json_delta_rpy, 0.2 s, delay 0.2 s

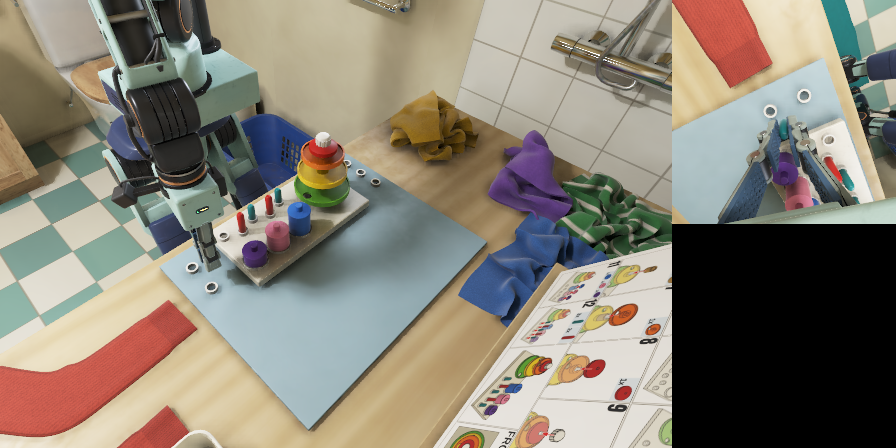R 397 -181 73, 0 1 -100, -99 15 0, 12. Base. Camera 839 -351 634, -46 50 -74, 70 71 4

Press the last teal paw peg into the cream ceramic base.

{"arm": {"position": {"x": -17.1, "y": 19.3, "z": -3.2}, "grip": 0.00}}
